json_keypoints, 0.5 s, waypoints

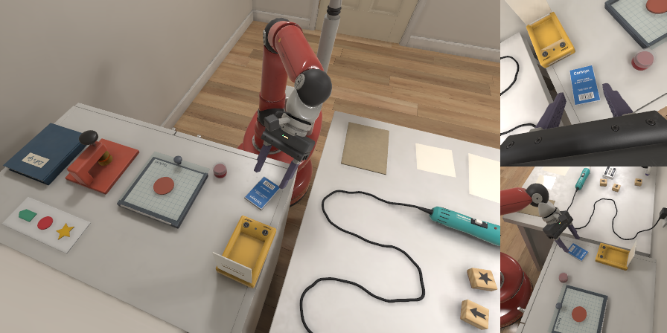R 534 147 848, 58 -19 -79, -32 -95 0, 66. Camera 891 242 1398, -54 -22 -81, -36 93 -2
{"arm": {"points": [463.9, 170.3, 942.6, 547.5, 187.9, 848.0, 520.0, 106.4, 847.7]}}

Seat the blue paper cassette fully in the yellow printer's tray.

{"arm": {"points": [468.0, 168.3, 917.0, 551.5, 185.9, 822.3, 524.0, 104.4, 822.0]}}
